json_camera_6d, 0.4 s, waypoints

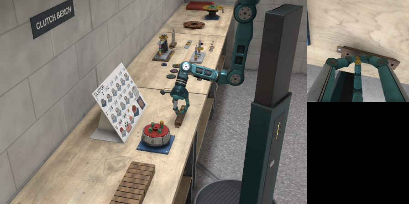R 141 52 2004, 2 88 47, 50 -41 76, 15, tips 0 -15 152, 13 8 152, -14 8 152. Base. Camera 1905, -2 -88 -47
{"arm": {"position": [0.141, 0.052, 2.004], "rotation": [-0.865, -0.223, 0.449, 0.501, -0.413, 0.761], "gripper": 0.015, "thumb": [0.000, -0.015, 0.152], "index": [0.013, 0.008, 0.152], "middle": [-0.014, 0.008, 0.152]}, "base": [0.000, 0.000, 0.000]}

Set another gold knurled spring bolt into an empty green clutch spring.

{"arm": {"position": [0.046, 0.060, 1.871], "rotation": [-0.936, -0.152, 0.318, 0.352, -0.445, 0.823], "gripper": 0.001, "thumb": [0.000, -0.006, 0.147], "index": [-0.002, 0.001, 0.144], "middle": [0.001, 0.001, 0.144]}, "base": [0.000, 0.000, 0.000]}
